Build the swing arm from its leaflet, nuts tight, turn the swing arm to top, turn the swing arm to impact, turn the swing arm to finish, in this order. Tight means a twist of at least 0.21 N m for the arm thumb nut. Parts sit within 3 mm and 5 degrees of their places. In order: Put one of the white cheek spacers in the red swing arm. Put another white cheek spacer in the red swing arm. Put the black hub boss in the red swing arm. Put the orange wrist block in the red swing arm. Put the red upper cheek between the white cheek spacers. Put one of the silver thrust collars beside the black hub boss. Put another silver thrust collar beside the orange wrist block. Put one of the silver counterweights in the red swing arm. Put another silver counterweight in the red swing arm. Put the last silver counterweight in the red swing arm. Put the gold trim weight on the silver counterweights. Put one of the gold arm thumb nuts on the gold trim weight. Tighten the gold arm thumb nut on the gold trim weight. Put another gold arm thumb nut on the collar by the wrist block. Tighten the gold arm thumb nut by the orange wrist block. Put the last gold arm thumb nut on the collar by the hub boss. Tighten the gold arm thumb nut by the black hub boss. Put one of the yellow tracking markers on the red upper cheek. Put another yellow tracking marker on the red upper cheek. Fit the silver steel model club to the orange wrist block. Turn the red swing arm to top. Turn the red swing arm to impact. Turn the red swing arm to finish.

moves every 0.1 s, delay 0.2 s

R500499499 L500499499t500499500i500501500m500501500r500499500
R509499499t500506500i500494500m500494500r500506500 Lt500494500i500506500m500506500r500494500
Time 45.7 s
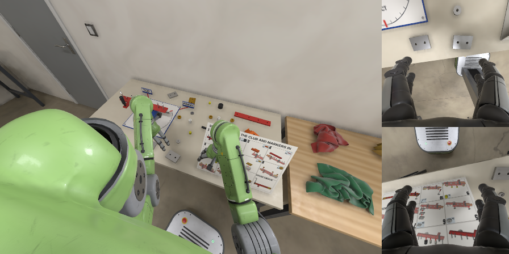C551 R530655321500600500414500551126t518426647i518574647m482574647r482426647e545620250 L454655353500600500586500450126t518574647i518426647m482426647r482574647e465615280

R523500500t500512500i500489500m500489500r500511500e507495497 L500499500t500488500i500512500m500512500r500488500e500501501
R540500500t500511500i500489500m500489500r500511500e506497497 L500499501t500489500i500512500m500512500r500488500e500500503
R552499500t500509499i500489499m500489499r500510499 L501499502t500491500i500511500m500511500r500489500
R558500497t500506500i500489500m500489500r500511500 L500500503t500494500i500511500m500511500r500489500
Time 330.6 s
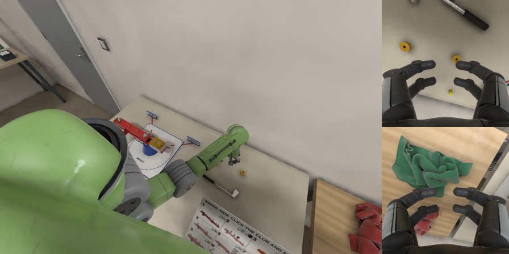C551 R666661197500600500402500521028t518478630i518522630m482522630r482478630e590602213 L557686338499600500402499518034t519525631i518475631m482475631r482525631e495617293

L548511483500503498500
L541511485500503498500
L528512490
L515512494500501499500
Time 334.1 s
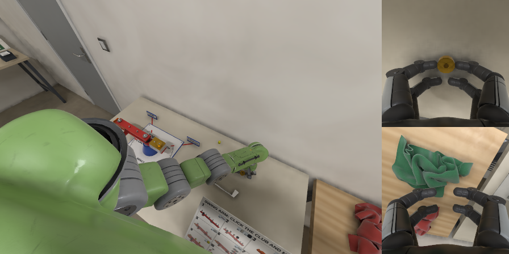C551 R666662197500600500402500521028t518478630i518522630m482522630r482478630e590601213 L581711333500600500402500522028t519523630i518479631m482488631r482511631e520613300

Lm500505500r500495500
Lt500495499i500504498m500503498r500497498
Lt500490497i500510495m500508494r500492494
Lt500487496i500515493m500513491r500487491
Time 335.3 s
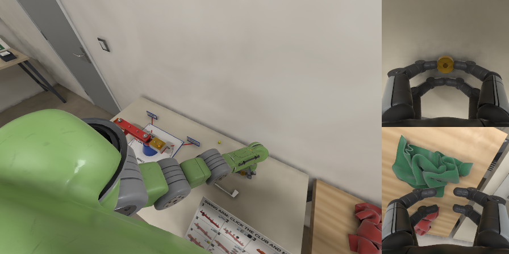C551 R666662197500600500402500521028t518478630i518522630m482522630r482478630e590601213 L581711333500600500402500522022t519519631i518481631m482494630r482506630e520613300

L469471511500504499500
L450477518500506500500
L439482521500508500500
L438483523500508500500
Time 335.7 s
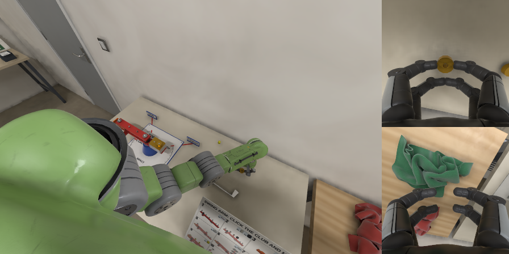C551 R665662197500600500402500521028t518478630i518522630m482522630r482478630e589601213 L573701336501600500403501526022t519519631i518481631m482494630r482506630e506616297

L438485523500508501500
L439484523500508501500
L439484523500508501500
L438484523500508501500
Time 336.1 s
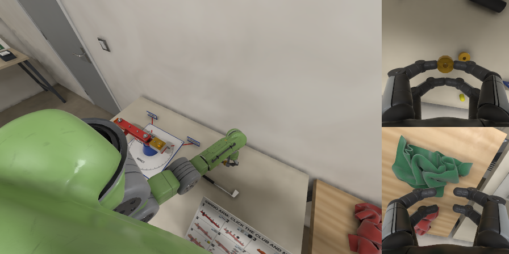C551 R666662197500600500402500521028t518478630i518522630m482522630r482478630e591601213 L549695345501600500407501536022t519519631i518481631m482494630r482506630e489619294

L438485523500508502500
L437485523500508502500
L437484524500508501500e482502498
L438484523500508501500
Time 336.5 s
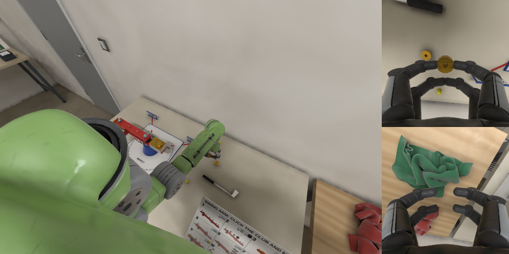C551 R666662197500600500402500521028t518478630i518522630m482522630r482478630e590601213 L524688354501600500411501547022t519519631i518481631m482494630r482506630e478620291

L438484523500508501500
L438484523500508501500
L438484523500508501500
L438484523500508501500
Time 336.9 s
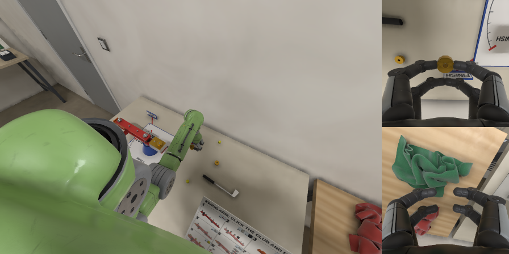C551 R666661197500600500402500521028t518478630i518522630m482522630r482478630e591601213 L503682362501600500416501555022t519519631i518481631m482494630r482506630e473619291

L438485523500508501500
L438485524501508501500
L437485524501508501500
L437485523500508501500
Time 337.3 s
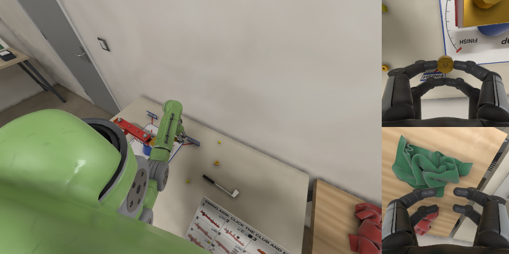C551 R666661197500600500402500521028t518478630i518522630m482522630r482478630e591601213 L475675373501600500424501565022t519519631i518481631m482494630r482506630e467617298

L437485523500508501500
L437486523501508501500
L437487523501509501500
L437487523500509501500
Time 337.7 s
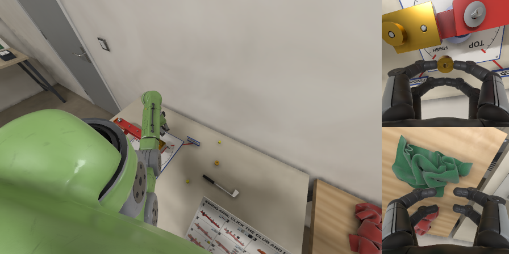C551 R666661197500600500402500521028t518478630i518522630m482522630r482478630e591601213 L450669382501600500432501573022t519519631i518481631m482494630r482506630e459614308

L437487523500508501500
L437487523501508501500
L437488523501508501500
L438488522501508501500
